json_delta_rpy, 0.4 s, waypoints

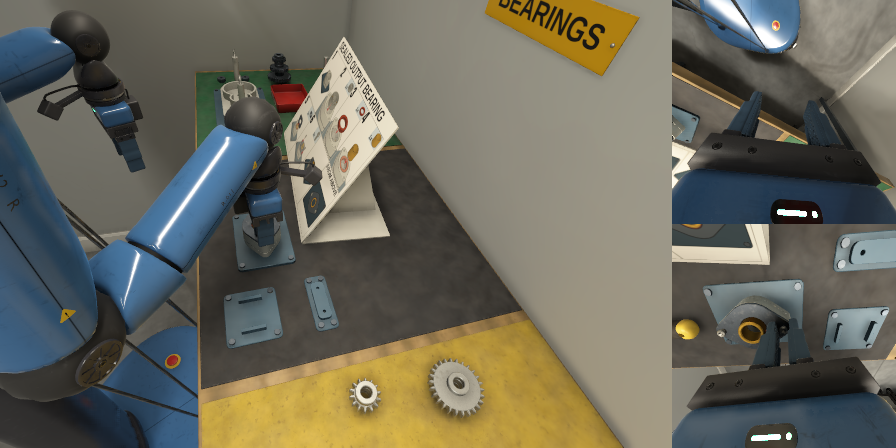R 324 -97 63, 0 0 -100, -30 -96 0, 16. L 205 216 99, 0 0 -100, 0 100 0, 60. Base. Camera 119 -483 537, 50 49 -71, 76 -64 9

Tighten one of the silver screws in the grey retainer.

{"right": {"position": {"x": 0.1, "y": 0.0, "z": -0.3}, "rotation": {"roll": 0.0, "pitch": 0.1, "yaw": 29.8}, "grip": 0.00}}
